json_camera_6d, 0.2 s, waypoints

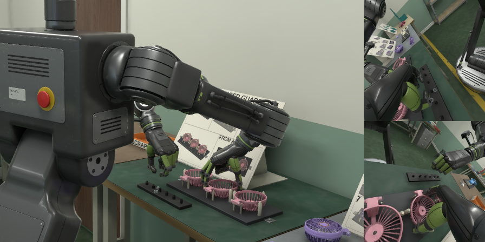R 120 191 1487, -3 97 24, -99 -6 14, 82, tips 15 -3 125, 24 93 126, 6 95 126, -10 43 56, -22 42 51. L -69 163 1501, -3 98 22, -61 -19 77, 11, tips 18 -28 107, 18 -66 108, 6 -43 74, -10 -40 66, -21 -39 60. Base. Camera 555, 3 -97 -22
{"right": {"position": [0.120, 0.191, 1.487], "rotation": [-0.154, 0.233, -0.960, -0.988, -0.065, 0.143], "gripper": 0.082, "thumb": [0.015, -0.003, 0.125], "index": [0.024, 0.093, 0.126], "middle": [0.006, 0.095, 0.126], "ring": [-0.010, 0.043, 0.056], "little": [-0.022, 0.042, 0.051]}, "left": {"position": [-0.069, 0.163, 1.501], "rotation": [-0.792, 0.110, -0.601, -0.610, -0.193, 0.768], "gripper": 0.011, "thumb": [0.018, -0.028, 0.107], "index": [0.018, -0.066, 0.108], "middle": [0.006, -0.043, 0.074], "ring": [-0.010, -0.040, 0.066], "little": [-0.021, -0.039, 0.060]}, "base": [0.000, 0.000, 0.000]}

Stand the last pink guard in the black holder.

{"right": {"position": [0.119, 0.191, 1.488], "rotation": [-0.141, 0.233, -0.962, -0.990, -0.063, 0.130], "gripper": 0.085, "thumb": [0.015, -0.005, 0.125], "index": [0.024, 0.096, 0.126], "middle": [0.006, 0.098, 0.126], "ring": [-0.010, 0.043, 0.056], "little": [-0.021, 0.042, 0.051]}, "left": {"position": [-0.068, 0.163, 1.501], "rotation": [-0.792, 0.109, -0.601, -0.610, -0.194, 0.768], "gripper": 0.012, "thumb": [0.018, -0.028, 0.107], "index": [0.018, -0.065, 0.108], "middle": [0.006, -0.043, 0.074], "ring": [-0.010, -0.040, 0.065], "little": [-0.021, -0.039, 0.060]}, "base": [0.000, 0.000, 0.000]}
